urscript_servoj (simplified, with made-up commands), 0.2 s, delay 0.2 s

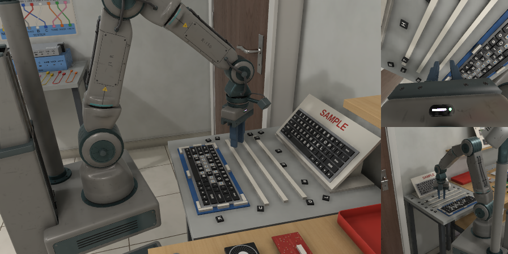R joints 6 12 -8 120 2 48 49, 449 -87 51, 0 0 -100, -90 -44 0, 26. Torso joints 345. Base. Camera -25 -799 518, 37 82 -44, 90 -43 -5
servoj([0.0989, 0.2040, -0.1358, 2.1004, 0.0382, 0.8413, 0.8556])
rq_move(194)
set_torso([0.345])
set_base([0.000, 0.000, 0.0000])

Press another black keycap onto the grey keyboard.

servoj([0.1058, 0.3988, 0.0039, 1.8233, -0.0014, 0.9122, 0.3686])
set_base([0.000, 0.000, 0.0003])
